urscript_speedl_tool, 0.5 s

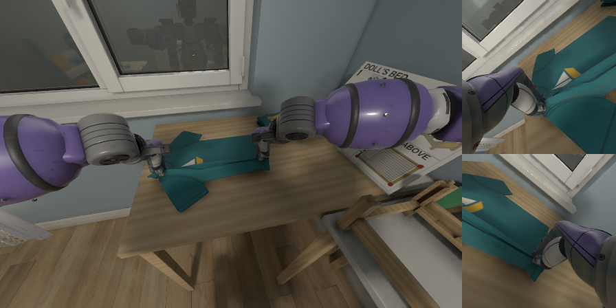R 96 349 375, 0 100 2, -19 -2 98, 0, tips 15 37 124, 22 49 125, 3 47 125, -12 47 122. L -210 349 314, -1 100 2, 20 2 -98, 1, tips 16 -34 125, 22 -49 125, 8 -50 126, -12 -47 122. Base. Head -12 42. Camera 1185, 0 67 74, 100 0 0

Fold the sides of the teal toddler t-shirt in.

speedl(in_tool([0.000, 0.041, -0.063, 0.00, 0.00, 0.00]), a=5) # right
rq_move(255) # right
set_thumb([0.000, 0.000, 0.000]) # right
set_index([0.000, 0.000, 0.000]) # right
set_middle([0.000, 0.000, 0.000]) # right
set_ring([0.000, 0.000, 0.000]) # right
speedl(in_tool([0.000, -0.043, -0.063, 0.00, 0.00, 0.00]), a=5) # left
rq_move(255) # left
set_thumb([0.000, 0.000, 0.000]) # left
set_index([0.000, 0.000, 0.000]) # left
set_middle([0.000, 0.000, 0.000]) # left
set_ring([0.000, 0.000, 0.000]) # left
set_base([0.000, 0.000, 0.000])
set_head([0.00, 0.00])
